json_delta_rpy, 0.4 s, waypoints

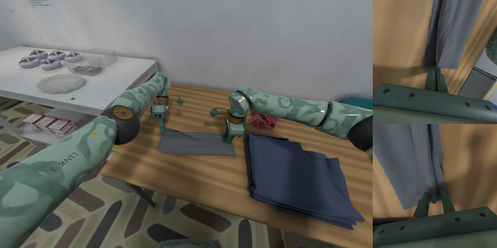R 537 -187 795, -1 0 -100, 100 -6 -1, 28. L 573 113 807, -52 2 -85, -85 7 52, 2. Base. Head 0 47. Camera 199 0 1252, 68 0 -73, 0 -100 0

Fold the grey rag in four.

{"right": {"position": {"x": 12.9, "y": -0.9, "z": -0.6}, "rotation": {"roll": 0.0, "pitch": -0.2, "yaw": 0.1}}, "left": {"position": {"x": 0.1, "y": 0.0, "z": 0.0}, "rotation": {"roll": 0.0, "pitch": 0.1, "yaw": 0.0}, "grip": 0.00}, "head": {"pan": 0.0, "tilt": -0.1}}
